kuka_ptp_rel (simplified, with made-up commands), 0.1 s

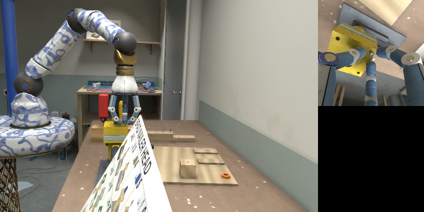R joints -4 35 -55 94 29 65 35, 450 -288 192, 0 -6 -100, -5 -100 6, 21, tips 0 -18 146, 16 10 147, -16 9 147. Torso joints 573. Base. Camera 436 -1140 400, 15 97 -18, 99 -14 3

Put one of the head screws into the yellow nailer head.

PTP_REL {A1 -2.40, A2 -0.59, A3 -0.71, A4 0.13, A5 -0.47, A6 0.57, A7 1.90}
GRIP(21.2)
